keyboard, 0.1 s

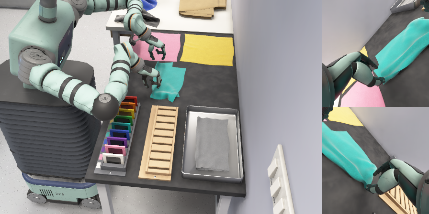R -37 920 1075, 5 100 -1, 99 -5 -9, 18, tips 13 18 104, 13 61 105, 6 36 63. L -15 919 1274, 6 100 0, -99 6 10, 18, tips 13 -18 104, 13 -61 105, 5 -36 63. Base. Camera 973, 0 70 72, 100 0 0

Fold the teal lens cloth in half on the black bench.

R> d2 s1 z2 thumb 0 -2 -1 index 0 1 0 L> d2 s1 z2 thumb 0 2 0 index 0 -2 0
